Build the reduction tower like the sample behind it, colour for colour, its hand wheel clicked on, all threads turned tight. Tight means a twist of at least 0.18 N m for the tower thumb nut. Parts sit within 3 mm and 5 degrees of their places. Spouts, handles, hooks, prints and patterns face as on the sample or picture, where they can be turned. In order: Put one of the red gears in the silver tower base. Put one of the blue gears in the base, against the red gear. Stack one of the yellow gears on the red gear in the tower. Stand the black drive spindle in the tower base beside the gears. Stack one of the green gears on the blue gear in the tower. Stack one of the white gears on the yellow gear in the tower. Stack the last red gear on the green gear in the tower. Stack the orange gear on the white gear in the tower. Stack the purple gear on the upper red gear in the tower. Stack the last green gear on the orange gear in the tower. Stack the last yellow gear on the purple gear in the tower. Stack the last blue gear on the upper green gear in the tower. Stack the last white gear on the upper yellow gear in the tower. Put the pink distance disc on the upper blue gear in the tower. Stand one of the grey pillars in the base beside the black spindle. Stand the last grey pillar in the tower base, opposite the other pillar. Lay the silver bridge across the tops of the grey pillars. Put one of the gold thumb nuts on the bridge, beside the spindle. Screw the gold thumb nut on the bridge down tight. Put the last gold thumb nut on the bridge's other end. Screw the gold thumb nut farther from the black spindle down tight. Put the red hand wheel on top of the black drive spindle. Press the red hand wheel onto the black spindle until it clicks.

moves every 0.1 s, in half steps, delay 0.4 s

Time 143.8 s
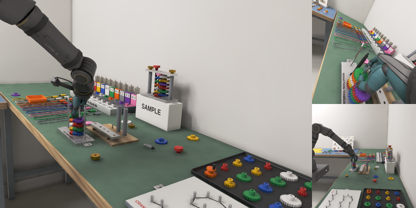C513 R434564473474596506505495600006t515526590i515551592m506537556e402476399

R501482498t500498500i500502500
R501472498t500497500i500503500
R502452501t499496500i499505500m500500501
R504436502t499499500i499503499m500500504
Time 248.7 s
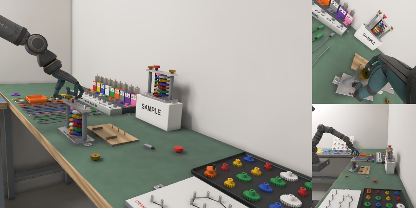C513 R424553487498600499593502537032t511509591i513568591m505537558e338476439

R501496503504392502500
R500498500504412502500
R500500491504440502500
R500502478502468501500
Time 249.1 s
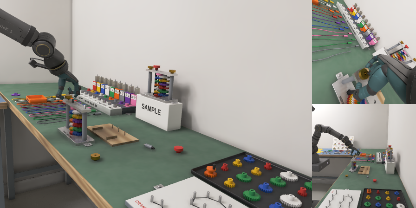C513 R424552487500600498547502588031t513509591i513569591m505536562e350477428

R505502473
R509502478
R516500486
R522500489
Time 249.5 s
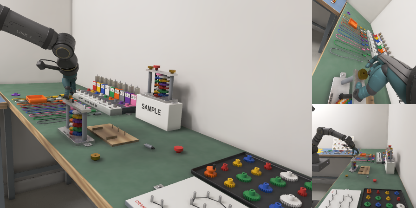C513 R424552487500600500491500600031t513509591i513569591m505537563e361484428

R525500482
R523500474
R516500465e504502497
R504500462i500498500
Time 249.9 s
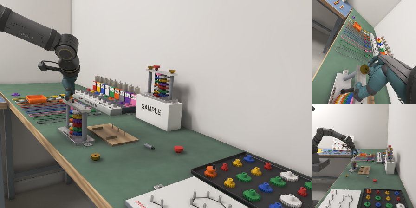C513 R425552483500600500486500599032t513509591i512571592m505537563e363485427

R489500465
R477500470
R467500481
R459500497
